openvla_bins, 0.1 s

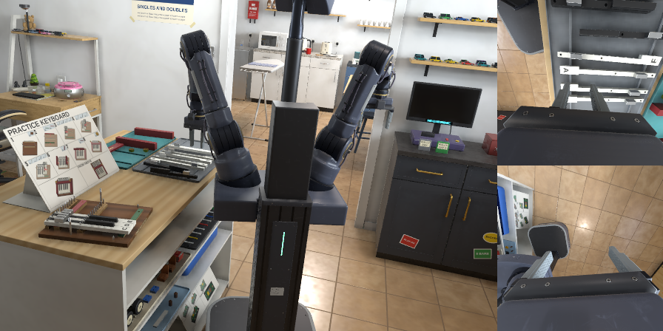R 529 -172 1799, -8 93 35, 100 5 8, 110. L -226 -93 1858, -7 93 35, -95 -17 27, 38. Base. Camera 1544, 8 -93 -35

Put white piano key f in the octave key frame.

128 128 126 128 128 128 255 128 128 126 128 128 128 89 114 130 128
